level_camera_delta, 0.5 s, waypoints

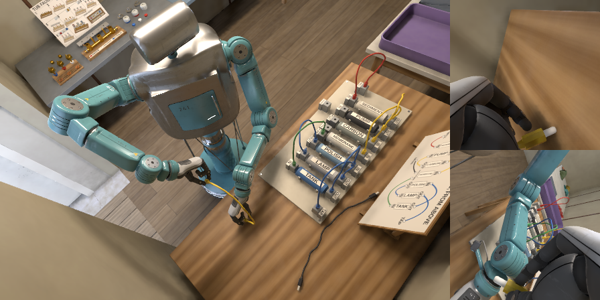R -238 836 338, 35 88 -32, 68 0 74, 2, tips 17 35 124, 17 59 125, 6 45 63. L -137 1114 258, 34 87 -37, 75 -1 66, 17, tips 15 -24 124, 16 -69 126, 6 -43 74. Base. Camera 1147, -18 87 47, 98 20 0

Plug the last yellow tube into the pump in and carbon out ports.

R500501499500500500498t501517494i503483494m500500500 L502500500500500500488t500492500i500510500m500500500 B500500500
